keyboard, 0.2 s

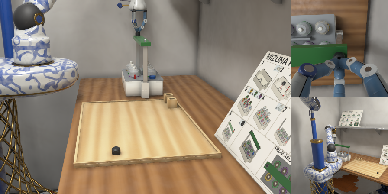R -39 114 1645, 0 100 0, 42 0 91, 0, tips 0 -8 146, 6 3 146, -6 3 147. Base. Camera 394, 0 28 96, 100 0 0

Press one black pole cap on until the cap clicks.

> r1 z29 thumb 0 -15 2 index 16 9 4 middle -17 10 4
